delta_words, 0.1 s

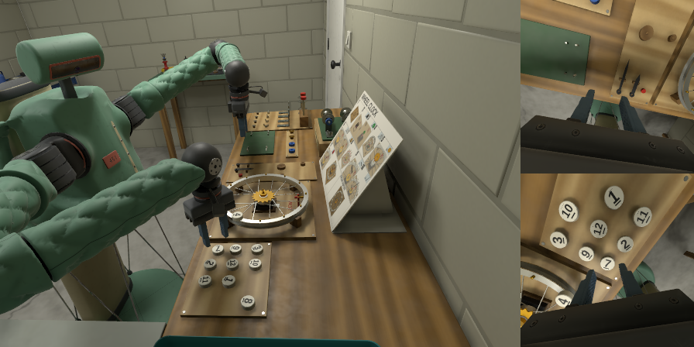R -154 510 623, -1 100 0, -79 0 -61, 42. L -98 429 1126, 0 100 0, -8 0 -100, 45. Base. Camera 559, -4 48 88, 100 8 0

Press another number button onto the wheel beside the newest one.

R right 1 down 10 near 1 tipaway 0 L right 0 B500500500
